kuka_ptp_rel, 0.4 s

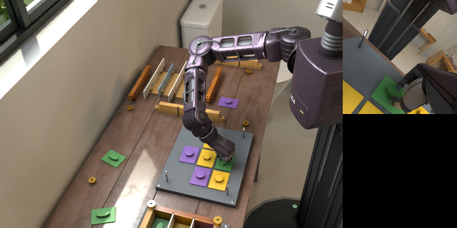R joints 76 36 -107 106 113 -65 -92, 324 -55 38, -2 2 -100, -86 50 3, 8, tips 13 24 104, 13 52 106, 6 37 52, -8 36 47, -18 35 43. Torso joints 692. Base. Camera 615 807 1076, -10 -74 -67, -98 20 -7

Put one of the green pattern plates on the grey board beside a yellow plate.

PTP_REL {A1 -0.21, A2 -0.07, A3 -0.04, A4 -0.22, A5 -0.12, A6 0.07, A7 -0.15}
GRIP(13.5)
SET_thumb({thumb_x -0.7, thumb_y -15.3, thumb_z 3.1})
SET_index({index_x -1.5, index_y 16.0, index_z 3.9})
